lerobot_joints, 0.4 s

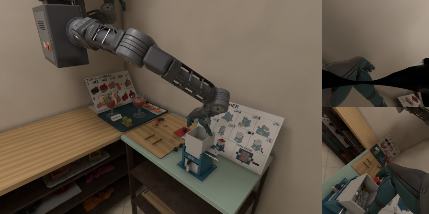R joints 32 87 -70 60 -30 74 27, 346 -650 1093, 33 3 -94, -9 100 0, 96, tips 15 -14 122, 21 105 124, 4 104 126, -12 104 122. L joints 104 -20 53 87 -64 -115 -54, 532 393 1635, 0 0 -100, -100 0 0, 96, tips 15 12 123, 21 -106 124, 4 -106 125, -13 -107 122. Torso joints 708. Base. Camera -262 -1113 1551, 57 70 -42, 77 -63 0
{"right_j1.pos": 32.0, "right_j2.pos": 87.0, "right_j3.pos": -69.9, "right_j4.pos": 59.9, "right_j5.pos": -29.9, "right_j6.pos": 74.3, "right_j7.pos": 26.9, "right_grip.pos": 100, "right_thumb_x.pos": 14.6, "right_thumb_y.pos": -14.4, "right_thumb_z.pos": 122.2, "right_index_x.pos": 20.6, "right_index_y.pos": 104.9, "right_index_z.pos": 124.5, "right_middle_x.pos": 3.9, "right_middle_y.pos": 104.2, "right_middle_z.pos": 125.8, "right_ring_x.pos": -12.4, "right_ring_y.pos": 103.6, "right_ring_z.pos": 121.9, "left_j1.pos": 103.5, "left_j2.pos": -19.8, "left_j3.pos": 53.0, "left_j4.pos": 87.2, "left_j5.pos": -64.0, "left_j6.pos": -115.2, "left_j7.pos": -54.2, "left_grip.pos": 100, "left_thumb_x.pos": 15.0, "left_thumb_y.pos": 12.0, "left_thumb_z.pos": 123.1, "left_index_x.pos": 21.1, "left_index_y.pos": -105.6, "left_index_z.pos": 124.2, "left_middle_x.pos": 4.0, "left_middle_y.pos": -106.2, "left_middle_z.pos": 125.3, "left_ring_x.pos": -12.6, "left_ring_y.pos": -106.9, "left_ring_z.pos": 121.5, "t1.pos": 707.8, "forward.pos": 0.0, "left.pos": 0.0, "turn_left.pos": 0.0}

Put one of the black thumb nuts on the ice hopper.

{"right_j1.pos": 30.6, "right_j2.pos": 96.6, "right_j3.pos": -71.1, "right_j4.pos": 74.6, "right_j5.pos": -23.7, "right_j6.pos": 61.4, "right_j7.pos": 36.0, "right_grip.pos": 100, "right_thumb_x.pos": 14.6, "right_thumb_y.pos": -12.2, "right_thumb_z.pos": 123.3, "right_index_x.pos": 20.5, "right_index_y.pos": 105.4, "right_index_z.pos": 124.4, "right_middle_x.pos": 3.9, "right_middle_y.pos": 105.2, "right_middle_z.pos": 125.8, "right_ring_x.pos": -12.3, "right_ring_y.pos": 106.3, "right_ring_z.pos": 121.8, "left_j1.pos": 103.5, "left_j2.pos": -19.7, "left_j3.pos": 53.0, "left_j4.pos": 87.1, "left_j5.pos": -64.0, "left_j6.pos": -115.2, "left_j7.pos": -54.2, "left_grip.pos": 100, "left_thumb_x.pos": 15.0, "left_thumb_y.pos": 12.0, "left_thumb_z.pos": 123.1, "left_index_x.pos": 21.1, "left_index_y.pos": -105.6, "left_index_z.pos": 124.2, "left_middle_x.pos": 4.0, "left_middle_y.pos": -106.2, "left_middle_z.pos": 125.3, "left_ring_x.pos": -12.6, "left_ring_y.pos": -106.9, "left_ring_z.pos": 121.5, "t1.pos": 707.7, "forward.pos": -0.2, "left.pos": 0.0, "turn_left.pos": 0.0}
